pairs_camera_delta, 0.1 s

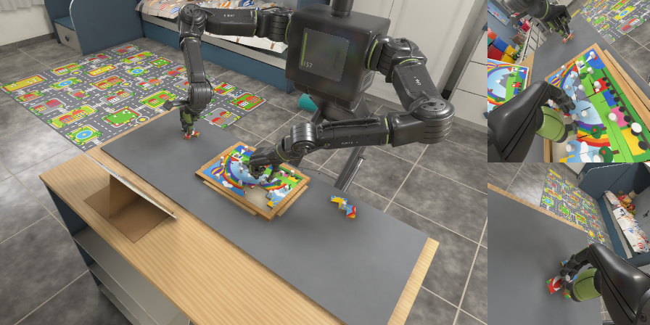R -204 -123 1215, -3 76 64, -46 -58 67, 6, tips 15 35 124, 24 55 125, 7 56 125, -10 40 63, -22 39 58. L 61 42 997, -4 76 65, 86 36 -37, 23, tips 15 -28 125, 24 -65 125, 7 -66 125, -10 -40 66, -21 -39 59. Base. Camera 732, 3 -76 -65

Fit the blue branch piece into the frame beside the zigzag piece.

R: position x=+0 y=-5 z=-5 grip=-3 thumb thumb_x=+0 thumb_y=+2 thumb_z=-1 index index_x=+0 index_y=-1 index_z=+0 middle middle_x=+0 middle_y=-1 middle_z=+0 ring ring_x=+0 ring_y=+0 ring_z=+0 little little_x=+0 little_y=+0 little_z=+0 | L: position x=+16 y=-6 z=-13 rotation rx=+0.1 ry=+0.1 rz=-0.1 thumb thumb_x=+0 thumb_y=+1 thumb_z=+0 index index_x=+0 index_y=-1 index_z=+0 middle middle_x=+0 middle_y=+0 middle_z=+0 ring ring_x=+0 ring_y=+0 ring_z=+0 little little_x=-1 little_y=+0 little_z=+0
